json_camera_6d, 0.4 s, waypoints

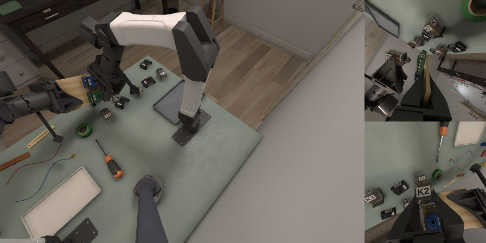R -261 -93 586, -49 60 63, -46 44 -77, 34. L -379 -69 575, 45 -43 78, -89 -17 42, 6. Camera 626, 0 -47 -88
{"right": {"position": [-0.261, -0.093, 0.586], "rotation": [0.739, 0.671, -0.062, -0.461, 0.436, -0.773], "gripper": 0.034}, "left": {"position": [-0.379, -0.069, 0.575], "rotation": [0.043, 0.885, 0.463, -0.893, -0.174, 0.416], "gripper": 0.006}}

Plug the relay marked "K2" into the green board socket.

{"right": {"position": [-0.266, -0.093, 0.589], "rotation": [0.742, 0.666, -0.071, -0.461, 0.430, -0.776], "gripper": 0.024}, "left": {"position": [-0.379, -0.069, 0.575], "rotation": [0.044, 0.886, 0.463, -0.893, -0.173, 0.416], "gripper": 0.000}}
